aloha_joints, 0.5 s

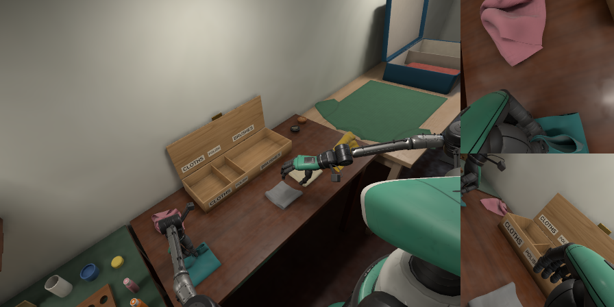R joints 116 79 -122 121 65 -18 23, 518 -200 944, 32 22 -92, 75 54 38, 60, tips 15 10 124, 21 84 125, 4 84 125, -13 85 122, -27 87 109. L joints 82 33 -79 50 75 -80 39, 610 271 824, -50 -20 -84, -78 -32 54, 0, tips 14 -37 125, 18 -51 126, 5 -48 126, -12 -47 122, -27 -49 109. Torso joints 236. Base. Camera 97 329 1692, 65 -40 -65, -62 -77 -15
[1.427, 0.578, -1.375, 0.880, 1.315, -1.398, 0.685, 0.00, 0.014, -0.037, 0.125, 0.018, -0.051, 0.126, 0.005, -0.048, 0.126, -0.012, -0.047, 0.122, -0.027, -0.049, 0.109, 2.022, 1.372, -2.129, 2.117, 1.135, -0.310, 0.397, 0.62, 0.015, 0.010, 0.124, 0.021, 0.084, 0.125, 0.004, 0.084, 0.125, -0.013, 0.085, 0.122, -0.027, 0.087, 0.109, 0.236, 0.000, 0.000, 0.000]

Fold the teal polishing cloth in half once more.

[1.418, 0.607, -1.372, 0.946, 1.288, -1.329, 0.523, 0.05, 0.015, -0.034, 0.125, 0.021, -0.060, 0.126, 0.004, -0.060, 0.126, -0.012, -0.056, 0.122, -0.028, -0.059, 0.109, 2.022, 1.373, -2.129, 2.118, 1.135, -0.311, 0.398, 0.62, 0.015, 0.009, 0.124, 0.021, 0.085, 0.125, 0.004, 0.085, 0.125, -0.013, 0.085, 0.122, -0.027, 0.087, 0.109, 0.236, 0.000, 0.000, 0.000]
